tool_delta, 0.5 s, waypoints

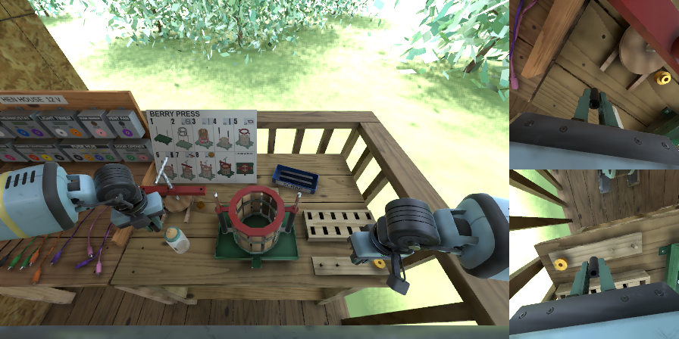R 280 520 146, -1 100 0, -100 -1 0, 17. L -304 526 240, 0 100 0, 91 0 41, 16. Base. Head 0 48. Camera 589, 0 75 67, 100 0 0

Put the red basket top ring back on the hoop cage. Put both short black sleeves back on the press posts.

R473552364500500500483 L474558358500500515484 B500500500
